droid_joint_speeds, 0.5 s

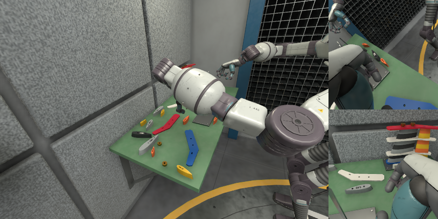R joints 91 63 -69 131 42 -71 106, 674 -172 1034, 21 46 -86, 90 -43 0, 26, tips 24 26 133, 25 90 135, 8 54 93. L joints 90 52 -46 76 107 -107 -84, 724 395 1043, 1 0 -100, 34 94 0, 34, tips 23 -20 139, 23 -96 141, 8 -55 93. Torso joints 458. Base. Camera 462 1007 1422, 48 -73 -49, -85 -51 -8

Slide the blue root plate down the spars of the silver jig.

[-0.01, 0.00, 0.00, 0.00, -0.01, 0.01, 0.01, 0.78, 0.000, 0.000, 0.000, 0.000, 0.000, 0.000, 0.000, 0.000, 0.000, 0.20, -0.10, -0.81, -0.16, 0.03, -0.06, -1.15, 0.71, 0.000, 0.000, 0.000, 0.000, 0.000, 0.000, 0.000, 0.000, 0.000, -0.003, 0.000, 0.000, 0.000]
